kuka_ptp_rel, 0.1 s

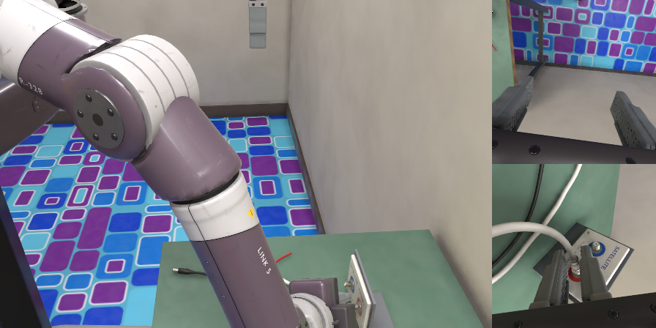R joints 28 87 5 66 -100 -54 92, 565 -252 860, 46 66 -59, -6 69 72, 19. L joints -3 24 7 106 0 42 3, 447 170 1119, 0 0 -100, 0 100 0, 94. Torso joints 837. Base. Camera 450 -712 1410, -3 83 -55, 100 2 -1

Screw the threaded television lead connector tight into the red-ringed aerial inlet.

R: PTP_REL {A1 -3.09, A2 -5.42, A3 3.34, A4 4.10, A5 7.79, A6 8.73, A7 -9.67}
R: GRIP(25.5)
L: PTP_REL {A1 -0.01, A2 -0.05, A3 0.00, A4 0.04, A5 -0.01, A6 0.00, A7 0.02}
